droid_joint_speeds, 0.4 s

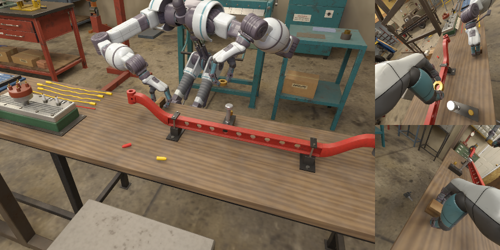R joints 108 16 -86 96 96 -59 -33, 601 221 828, -1 0 -100, -29 96 0, 47, tips 22 22 153, 29 89 154, 5 91 154. L joints 14 81 42 102 103 -81 -26, 583 591 1069, 1 1 -100, -82 58 0, 31, tips 21 -29 153, 30 -79 154, 6 -81 155. Torso joints 360. Base. Camera 1523 1125 1578, -65 -50 -58, -61 79 -1

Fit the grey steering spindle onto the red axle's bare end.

[0.03, 0.00, 0.01, 0.01, 0.02, -0.02, 0.02, 0.58, 0.000, 0.003, 0.000, 0.000, 0.000, 0.000, 0.000, 0.000, 0.000, 0.00, 0.00, 0.00, 0.00, 0.00, 0.00, 0.00, 0.87, 0.000, 0.000, 0.000, 0.000, 0.000, 0.000, 0.000, 0.000, 0.000, 0.000, 0.000, 0.000, 0.000]
